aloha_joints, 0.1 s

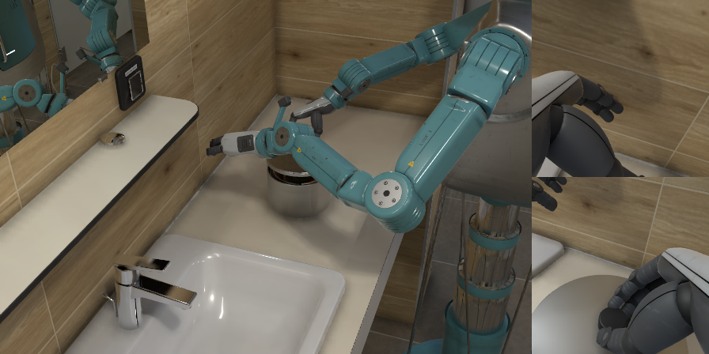R joints 53 8 -77 82 30 -47 78, 472 132 1052, -11 54 -84, 98 19 0, 22, tips 15 28 124, 21 65 125, 4 65 125. L joints 17 49 -23 104 26 -39 96, 558 302 1125, 52 -62 -59, -77 -64 0, 86, tips 15 3 124, 21 -97 125, 4 -97 125. Torso joints 501. Base. Camera -221 1474 1960, 43 -72 -55, -87 -50 -3
[0.300, 0.863, -0.399, 1.812, 0.448, -0.678, 1.675, 0.89, 0.015, 0.003, 0.124, 0.021, -0.097, 0.125, 0.004, -0.097, 0.125, 0.933, 0.146, -1.337, 1.431, 0.521, -0.815, 1.360, 0.22, 0.015, 0.028, 0.124, 0.021, 0.065, 0.125, 0.004, 0.065, 0.125, 0.501, 0.000, 0.000, 0.000]

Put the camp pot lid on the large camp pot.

[0.300, 0.864, -0.399, 1.812, 0.447, -0.677, 1.675, 0.89, 0.015, 0.004, 0.124, 0.021, -0.098, 0.125, 0.004, -0.097, 0.125, 0.934, 0.135, -1.343, 1.420, 0.504, -0.824, 1.361, 0.07, 0.017, 0.051, 0.116, 0.020, 0.050, 0.120, 0.004, 0.056, 0.122, 0.501, 0.000, 0.000, 0.000]
